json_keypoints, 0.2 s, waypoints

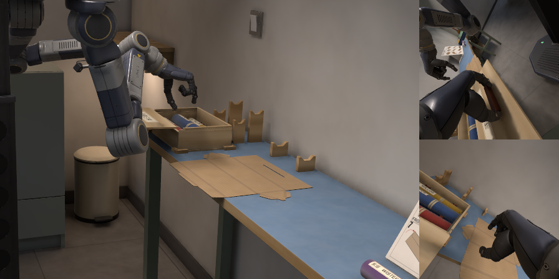R 450 -95 181, 25 -7 -97, 93 -25 26, 30, tips 15 15 124, 15 77 125, 6 43 74, -10 40 66, -21 39 60. L 387 147 110, 30 -13 -94, 35 94 -2, 68, tips 15 -6 125, 23 -83 126, 7 -95 125, -10 -43 56, -22 -42 51. Base. Camera -668 -1626 580, 60 75 -26, 79 -61 5
{"right": {"points": [419.5, -87.1, 297.2, 426.1, -89.2, 174.8, 472.9, -101.7, 187.8], "thumb": [15.0, 15.2, 124.1], "index": [15.0, 77.5, 125.2], "middle": [6.2, 43.4, 74.0], "ring": [-10.1, 40.4, 66.0], "little": [-21.1, 39.4, 59.5]}, "left": {"points": [350.3, 162.9, 223.3, 402.4, 187.9, 109.4, 371.2, 105.6, 111.0], "thumb": [15.0, -5.8, 125.2], "index": [23.3, -83.0, 126.3], "middle": [7.0, -94.7, 125.4], "ring": [-9.9, -43.1, 55.8], "little": [-21.9, -41.9, 50.9]}, "base": [0.0, 0.0, 0.000]}

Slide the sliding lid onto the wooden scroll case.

{"right": {"points": [419.5, -87.5, 297.2, 426.0, -89.4, 174.8, 473.0, -102.0, 187.8], "thumb": [14.8, 14.7, 124.1], "index": [14.9, 77.4, 125.2], "middle": [6.2, 43.4, 74.1], "ring": [-10.1, 40.4, 66.1], "little": [-21.6, 39.4, 59.5]}, "left": {"points": [349.1, 162.3, 216.5, 399.6, 179.6, 103.0, 373.2, 111.5, 104.4], "thumb": [14.8, -29.3, 124.0], "index": [23.3, -81.9, 126.3], "middle": [6.8, -74.3, 122.5], "ring": [-10.0, -43.3, 55.7], "little": [-21.4, -41.5, 51.2]}, "base": [0.0, -0.2, 0.000]}
